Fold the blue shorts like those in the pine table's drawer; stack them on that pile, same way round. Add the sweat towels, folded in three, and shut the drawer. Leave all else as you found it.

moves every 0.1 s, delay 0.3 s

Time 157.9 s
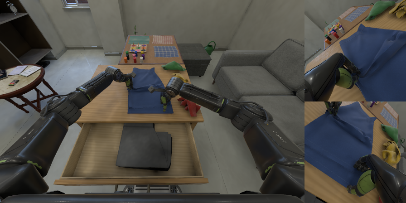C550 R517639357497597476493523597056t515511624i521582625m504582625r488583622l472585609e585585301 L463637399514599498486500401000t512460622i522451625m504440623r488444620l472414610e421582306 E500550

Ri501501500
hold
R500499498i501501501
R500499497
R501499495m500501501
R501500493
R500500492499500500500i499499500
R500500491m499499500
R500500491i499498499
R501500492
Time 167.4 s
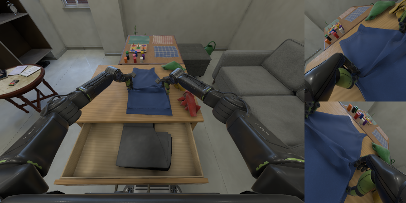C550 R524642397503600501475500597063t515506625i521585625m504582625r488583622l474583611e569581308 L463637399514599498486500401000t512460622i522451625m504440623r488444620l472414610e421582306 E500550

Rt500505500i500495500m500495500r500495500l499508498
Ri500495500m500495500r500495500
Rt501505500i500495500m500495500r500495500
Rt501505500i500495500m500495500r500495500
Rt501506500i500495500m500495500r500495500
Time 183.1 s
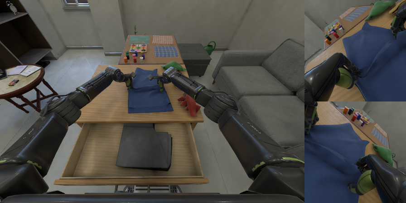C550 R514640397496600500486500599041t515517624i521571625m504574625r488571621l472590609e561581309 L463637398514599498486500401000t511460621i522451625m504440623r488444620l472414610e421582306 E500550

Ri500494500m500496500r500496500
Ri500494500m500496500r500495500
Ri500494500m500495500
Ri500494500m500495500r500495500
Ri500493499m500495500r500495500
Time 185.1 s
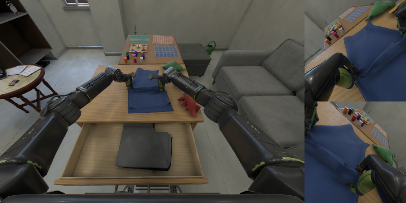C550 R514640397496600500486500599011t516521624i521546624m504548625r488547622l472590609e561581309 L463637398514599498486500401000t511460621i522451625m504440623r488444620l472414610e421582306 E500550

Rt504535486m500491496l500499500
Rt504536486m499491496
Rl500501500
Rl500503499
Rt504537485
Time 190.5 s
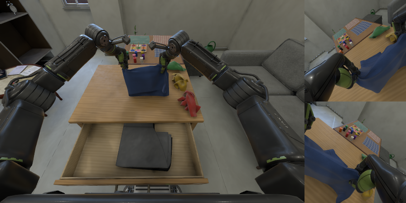C550 R513595390488599498487500599003t516528624i521547625m503545624r488546622l472587610e574564312 L463587388514599498486500401000t510458621i522451625m504439623r488444620l472414610e409562306 E500550

R500489493500500501500 L501489492
R501492494499500501500 L500492494
R501495496 L500494496
L500497498
hold
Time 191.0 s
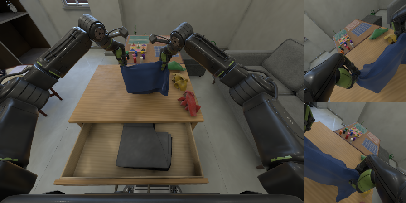C550 R513588387487599498487500599003t516528624i521547625m503545624r488546622l472587610e577561311 L463580384514599498486500401000t510458621i522451625m504439623r488444620l472414610e407560305 E500550

hold
hold
hold
L501498499
hold
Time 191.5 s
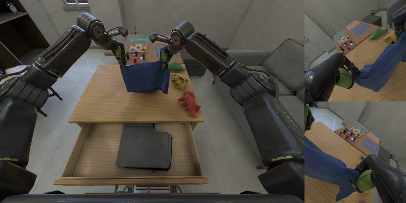C550 R513588386487599498487501599003t516528624i521547625m503545624r488546622l472587610e577561311 L463580384514599498486500401000t510458621i522451625m504439623r488444620l472414610e407559305 E500550

hold
hold
hold
hold
hold
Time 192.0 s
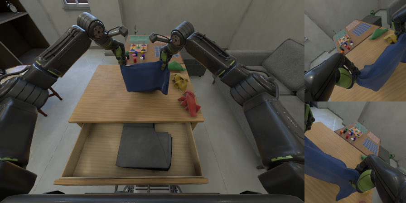C550 R513588386487599498487501599003t516528624i521547625m503545624r488546622l472587610e577561311 L463580384514599498486500401000t510458621i522451625m504439623r488444620l472414610e407559305 E500550

hold
hold
hold
hold
hold
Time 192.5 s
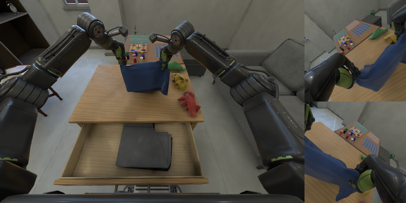C550 R513588386487599498487501599003t516528624i521547625m503545624r488546622l472587610e577561311 L463580384514599498486500401000t510458621i522451625m504439623r488444620l472414610e407559305 E500550

hold
R500500496501500499500 L500500496
R499502493501500498500 L500502493
R499505490501500496500 L500505490
R498507488501500494500 L499507488
R498508487501499494500 L499508487
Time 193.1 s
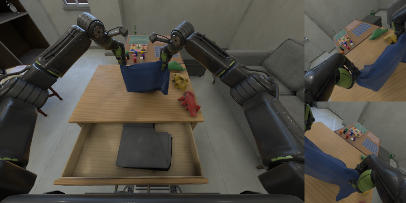C550 R513589386488599498487500599003t516528624i521547625m503545624r488546622l472587610e577561311 L463580383514599498486500401000t510458621i522451625m504439623r488444620l472414610e406560304 E500550

R497507488501499494500 L499508487
R498507488500500494500 L499508487499500500500
R498507487500500494500 L499507488
R499507488501500495500 L499507489
R499505490501500495500 L499506490e493500495
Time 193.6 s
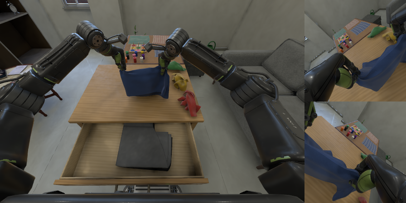C550 R512593380498600500486499599003t516528624i521547625m503545624r488546622l472587610e577562311 L462585377514599498486500401000t510458621i522451625m504439623r488444620l472414610e401564301 E500550

R499503492500500496500 L500503492e495500496
R499502494 L500501494
R500501497500500499500
hold
L501499499
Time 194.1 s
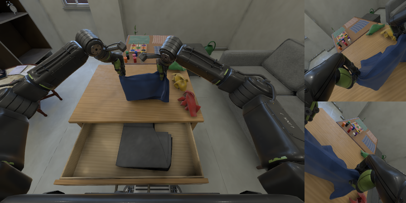C550 R511597375506600501486500599003t516528624i521547625m503545625r488546622l472587610e577564311 L462589373514599498486500401000t510458621i522451625m504439623r488444620l472414610e398565299 E500550

hold
hold
B495500500
B482501500
B466501501
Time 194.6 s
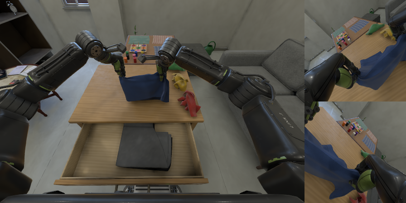C550 R511597375507600501486500599003t516528624i521547625m503545625r488546622l472587610e577564311 L462589372514599498486500401000t510458621i522451625m504439623r488444620l472414610e398565299 E500550

B456502501
B456502501
B465501501
B481500501
hold
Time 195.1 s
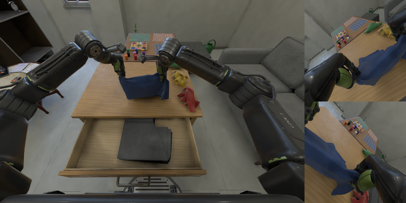C550 R511596374507600502486499599003t516528624i521547625m503545625r488546622l472587610e577563312 L462588372514599498486500401000t510458621i522451625m504439623r488444620l472414610e398565299 E500550

hold
hold
hold
hold
hold
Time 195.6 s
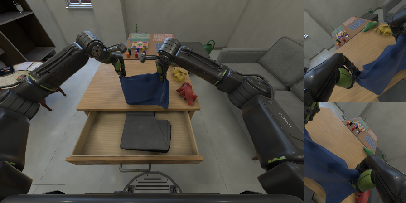C550 R511598375507600501486500599003t516528624i521547625m503545625r488546622l472587610e576564310 L462590373514599497486499401000t510458621i522451625m504439623r488444620l472414610e399565298 E500550

R501499499
hold
hold
hold
hold
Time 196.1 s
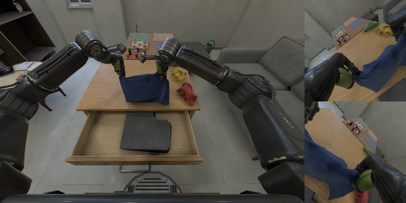C550 R511597375507600501486500599003t516528624i521547625m503545625r488546622l472587610e577564311 L462589373514599498486500401000t510458621i522451625m504439623r488444620l472414610e398565299 E500550

hold
hold
hold
hold
hold
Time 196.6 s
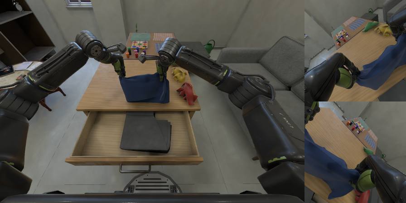C550 R511597375507600501486500599003t516528624i521547625m503545625r488546622l472587610e577564311 L462589372514599498486500401000t510458621i522451625m504439623r488444620l472414610e398565299 E500550

hold
hold
hold
hold
hold
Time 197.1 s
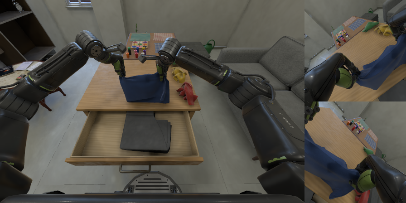C550 R511597375507600501486500599003t516528624i521547625m503545625r488546622l472587610e577564311 L462589372514599498486500401000t510458621i522451625m504439623r488444620l472414610e398565299 E500550

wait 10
R501499496 L501499496
R502500492 L501500492
R502501489 L501501488
R502502486 L501501486
R502502485 L500502485
R502503485 L500502485
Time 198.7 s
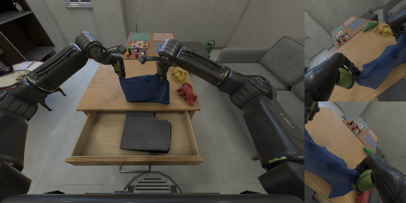C550 R511598372507600501486500599003t516528624i521547625m503545625r488546622l472587610e578564311 L462590370514599498486500401000t510458621i522451625m504439623r488444620l472414610e397566297 E500550

R502503485 L501503485
R502503485 L501503485
R501503485 L501503486
R501504485 L501503486
R501504485 L501503485
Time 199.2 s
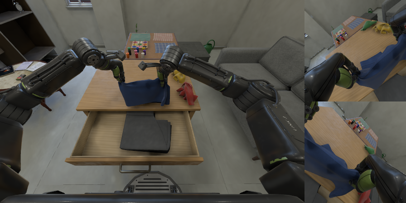C550 R512600365507600501486500599003t516528624i521547625m503545625r488546622l472587610e582567309 L462592362514599498486500401000t510458621i522451625m504439623r488444620l472414610e393568294 E500550

R501503485 L501503485
R501503484 L500504485
R501504483 L500505484
R500505483 L501505485
R500505485e504502498 L501505486
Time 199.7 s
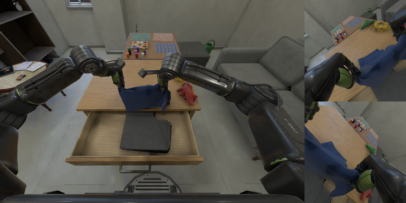C550 R512602357507600501486500599003t516528624i521547625m503545625r488546622l472587610e584569308 L462595355514599498486500401000t510458621i522451625m504439623r488444620l472414610e390569291 E500550

R501505488e504501498 L500506488
R501506490 L500506490
R501507492 L501507493
R501508495 L501509494
R501510496 L501510495
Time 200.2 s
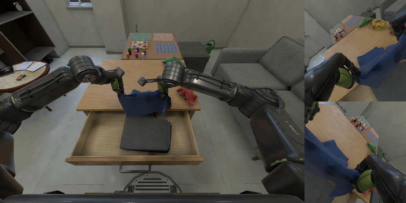C550 R512606350507600501486500599003t516528624i521547625m503545625r488546622l472587610e586571306 L462598349514599498486500401000t510458621i522451625m504439623r488444620l472414610e387571287 E500550

R500512496 L500511496
R500513497 L500513496
R501513498 L501514497
R501513498 L501513497
R501512498 L501511498
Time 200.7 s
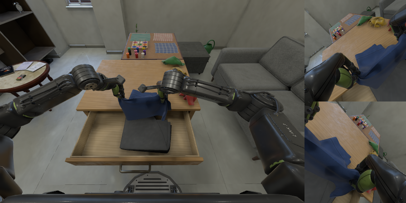C550 R512613348507600501486500599003t516528624i521547625m503545625r488546622l472587610e587575305 L462606347514599498486500401000t510458621i522451625m504439623r488444620l472414610e386574285 E500550

R501509499 L500509498
R501506499 L500506499
R501503499 L500502499
L501500499
hold
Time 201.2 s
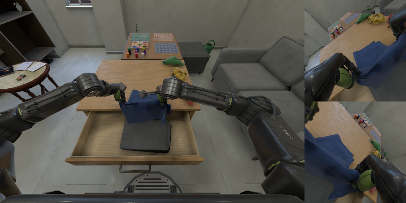C550 R512619348507600501486500599003t516528624i521547625m503545625r488546622l472587610e587578304 L462611346514599498486500401000t510458621i522451625m504439623r488444620l472414610e386576284 E500550

hold
hold
hold
hold
hold
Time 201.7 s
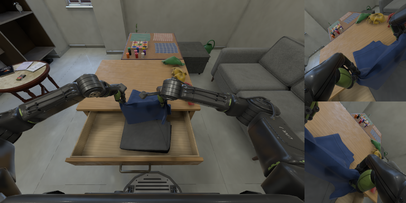C550 R512619348507600501486500599003t516528624i521547625m503545625r488546622l472587610e587578304 L462611346514599498486500401000t510458621i522451625m504439623r488444620l472414610e386576284 E500550

hold
hold
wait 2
R500499499502500499500 L500499499502501500500
R500499499504499499500 L500499500504501500500
R501499499506497499500 L500499500506500499500
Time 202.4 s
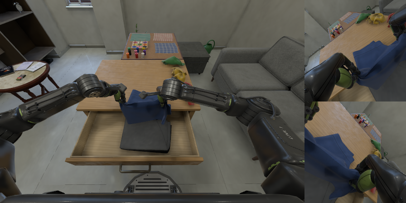C550 R512619348507600501486500599003t516528624i521547625m503545625r488546622l472587610e587578304 L462611346514599498486500401000t510458621i522451625m504439623r488444620l472414610e386576284 E500550

R502500500507496499500 L500499500507500499500
R501500500507496499500 L500499500508500499500e496500494
R501500500508496499500e505499498 L500500500508500499500
R501500499508495499500 L500500501508500499500
R501500500508496498500 L501500500508500499500
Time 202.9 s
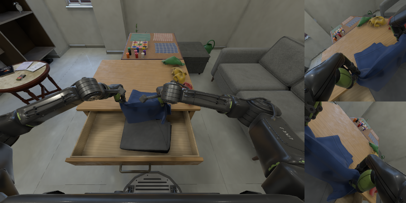C550 R512619349508599511482491598003t516528624i521548625m503545625r488546622l472587610e589579303 L462611347515599507485509402000t510458621i522451625m504439623r488444620l472414610e384577281 E500550

R501501500508496498500 L501500500508500499500
R501500499508496499500 L500500500508500499500
R501500499508496499500 L500499500508500499500
R501500500508496499500 L500499501508500499500
R502500500508496499500 L500500501508500499500
